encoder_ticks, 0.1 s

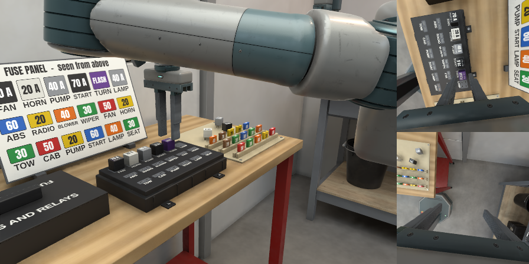R joints -4 119 24 116 -56 93 -145, 412 -440 1155, 0 0 -100, 0 -100 0, 128. L joints 102 43 -99 113 -82 86 -19, 551 206 949, 0 0 -100, 100 3 0, 36. Torso joints 649. Base. Camera -34 766 1212, 62 -72 -31, -76 -65 1
1998,3402,2325,3370,1414,3102,393,128,3206,2539,925,3337,1111,3026,1829,36,649,0,0,2048

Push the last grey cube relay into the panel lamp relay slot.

1998,3402,2325,3369,1414,3101,392,128,3236,2471,954,3287,1159,3057,1849,36,649,0,0,2048
